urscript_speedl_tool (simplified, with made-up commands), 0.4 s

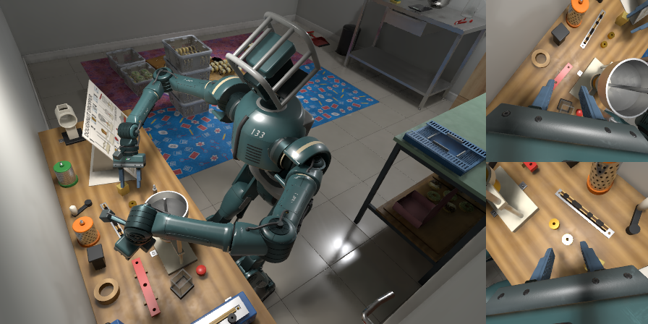R -363 915 814, 3 86 -50, -100 0 -6, 50. L -236 771 465, -28 92 27, 52 -10 85, 48. Base. Camera 1790, 6 68 73, 100 -8 0

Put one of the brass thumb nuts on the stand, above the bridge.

right: speedl(in_tool([0.000, 0.000, 0.000, 0.00, 0.00, 0.00]), a=5)
right: rq_move(139)
left: speedl(in_tool([-0.091, -0.081, 0.143, -0.24, 0.22, 0.62]), a=5)
left: rq_move(144)
set_base([0.000, 0.000, 0.000])
